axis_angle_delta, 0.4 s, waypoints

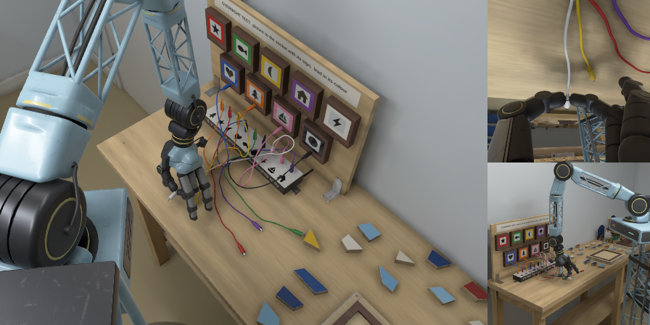R 439 -166 46, -29 19 -94, -72 -69 8, 4, tips 0 -17 158, 30 98 175, 0 11 160, -30 98 175. Base. Camera -302 -284 1156, 60 -6 -80, -10 -99 0

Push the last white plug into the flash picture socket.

position: -6.9 4.8 3.2; rotation: 0.47 0.40 0.79 11.8; gripper: 0.0; thumb: 0.0 1.0 -0.6; index: 0.0 -0.3 0.1; middle: 0.0 -1.6 -0.9; ring: 0.0 -0.3 0.1
base: 0.0 0.0 0.0
